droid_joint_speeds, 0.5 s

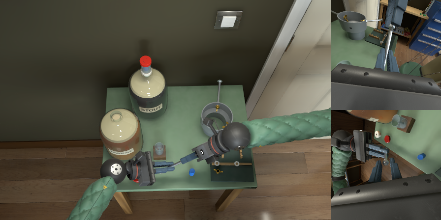R joints 86 23 -85 112 -93 49 -112, 633 234 197, 1 71 -70, 37 -66 -66, 22. L joints 61 77 -70 116 -31 52 -82, 633 291 144, 0 -94 -34, -100 0 0, 8. Torso joints 553. Base. Camera 299 372 1297, 44 -8 -90, -19 -98 0

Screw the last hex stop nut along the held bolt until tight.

[0.02, 0.00, -0.03, 0.00, 0.00, -0.02, -0.93, 1.00, 0.00, 0.00, 0.00, 0.00, 0.00, 0.00, 0.00, 1.00, 0.003, 0.000, 0.000, 0.000]
